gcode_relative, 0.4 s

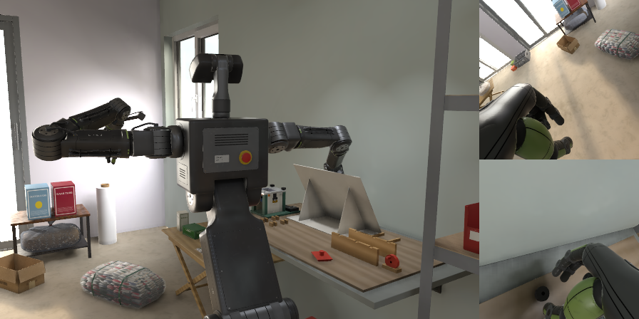R 216 -746 66, 6 6 -100, -72 -69 -8, 38, tips 15 21 124, 24 73 125, 6 74 125, -10 40 67, -22 39 59. L 330 327 353, 0 1 -100, -94 -34 -1, 9, tips 15 -29 124, 15 -64 125, 7 -44 74, -10 -40 66, -22 -39 60. Base. Camera -1271 533 571, 90 -42 -14, -42 -91 0

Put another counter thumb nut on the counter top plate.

T1 G91 G1 X0.3 Y0.5 Z-36.1 A0.0 B0.0 C0.0 S38.1
T2 G91 G1 X0.0 Y0.0 Z0.0 A0.0 B0.0 C0.0 S9.2
